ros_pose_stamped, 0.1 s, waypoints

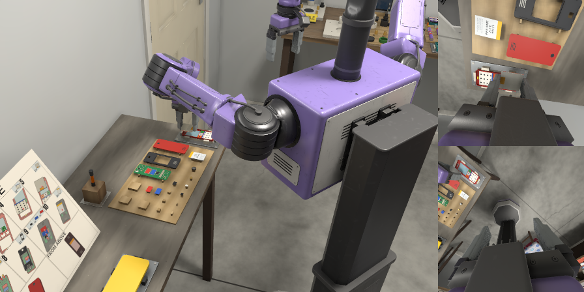R 401 -139 357, 0 0 -100, 0 -100 0, 94. L 579 104 72, -1 0 -100, 78 63 -1, 45. Base. Camera -523 771 962, 64 -47 -61, -57 -82 3
right_pose: {position: {x: 0.4007, y: -0.1389, z: 0.3569}, orientation: {x: -1.000, y: 0.000, z: 0.000, w: 0.000}}
right_gripper: {position: 0.0940}
left_pose: {position: {x: 0.5786, y: 0.1039, z: 0.0717}, orientation: {x: -0.429, y: -0.903, z: 0.001, w: 0.006}}
left_gripper: {position: 0.0453}
base: {forward: 0.0000, left: 0.0000, turn_left: 0.000}

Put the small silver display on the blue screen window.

right_pose: {position: {x: 0.4004, y: -0.1383, z: 0.3573}, orientation: {x: -1.000, y: 0.000, z: 0.000, w: 0.000}}
left_pose: {position: {x: 0.5922, y: 0.0759, z: 0.0515}, orientation: {x: -0.430, y: -0.903, z: 0.000, w: 0.000}}
left_gripper: {position: 0.0432}
